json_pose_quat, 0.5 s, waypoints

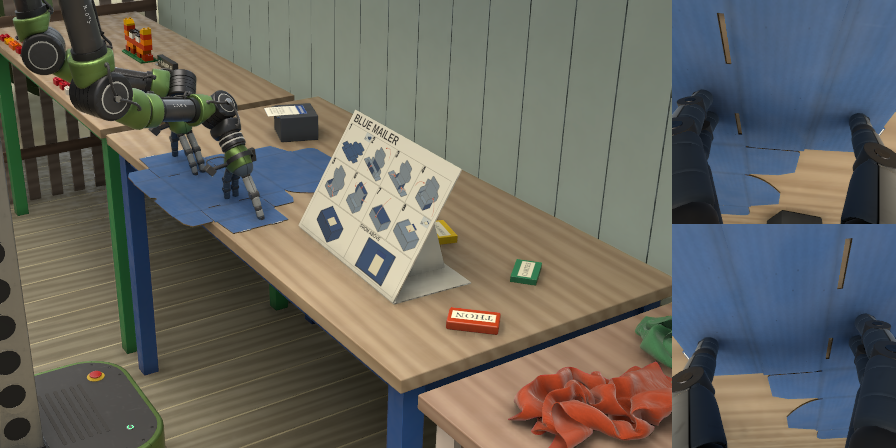R 479 -167 17, 14 2 -99, -4 100 1, 126, tips 0 -76 145, 12 75 146, -12 74 147. L 470 171 17, 13 -1 -99, -3 100 -1, 126, tips 0 76 145, 12 -76 146, -12 -74 147. Base. Camera -486 -2206 995, 47 78 -42, 86 -51 0
{"right": {"position": [0.479, -0.167, 0.017], "rotation": [0.068, -0.018, 0.997, 0.008], "gripper": 0.126, "thumb": [0.000, -0.076, 0.145], "index": [0.012, 0.075, 0.146], "middle": [-0.012, 0.074, 0.147]}, "left": {"position": [0.470, 0.171, 0.017], "rotation": [0.067, -0.014, 0.998, -0.005], "gripper": 0.126, "thumb": [0.000, 0.076, 0.145], "index": [0.012, -0.076, 0.146], "middle": [-0.012, -0.074, 0.147]}, "base": [0.000, 0.000, 0.000]}

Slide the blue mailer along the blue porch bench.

{"right": {"position": [0.429, -0.170, 0.011], "rotation": [0.063, -0.014, 0.998, 0.010], "gripper": 0.119, "thumb": [0.000, -0.074, 0.146], "index": [0.012, 0.072, 0.147]}, "left": {"position": [0.419, 0.171, 0.011], "rotation": [0.064, -0.015, 0.998, -0.007], "gripper": 0.119, "thumb": [0.000, 0.073, 0.146], "index": [0.012, -0.072, 0.147]}, "base": [0.000, 0.001, -0.001]}
